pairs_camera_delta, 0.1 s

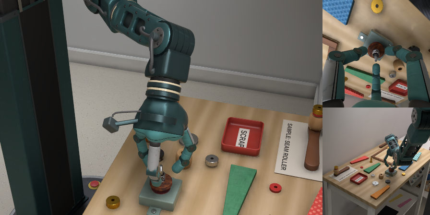R 0 116 962, 0 83 56, 26 -54 80, 43, tips 0 -30 152, 26 15 152, -26 15 153. Base. Camera 707, 0 -83 -56

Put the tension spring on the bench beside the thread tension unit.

position x=+0 y=+9 z=+6 rotation rx=-0.2 ry=+0.0 rz=-0.1 grip=+1 thumb thumb_x=+0 thumb_y=+0 thumb_z=+0 index index_x=+0 index_y=+1 index_z=+0 middle middle_x=-1 middle_y=+1 middle_z=-1 | base forward=+0 left=+0 turn_left=+0.0
